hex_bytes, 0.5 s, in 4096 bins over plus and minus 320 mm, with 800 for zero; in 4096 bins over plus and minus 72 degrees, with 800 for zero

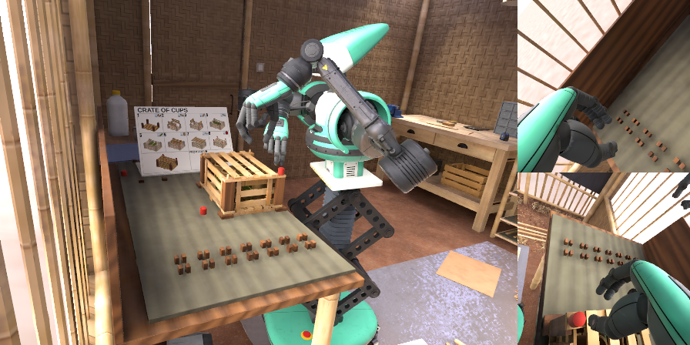R 92 312 1063, 0 100 1, -9 1 -100, 30, tips 16 25 126, 24 69 126, 6 69 125, -10 40 66, -22 39 59. L 12 179 781, 0 100 0, 99 0 13, 25, tips 15 -27 125, 23 -67 125, 7 -66 126, -10 -40 66, -21 -39 59. Base. Camera 512, 2 32 95, 100 -8 0

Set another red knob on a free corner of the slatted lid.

57C5E47EC7FB7FD909AFB800800800800800800800800800800800800800800800800800800800800800BF0800800800800800800800800800800800800800800800800800800
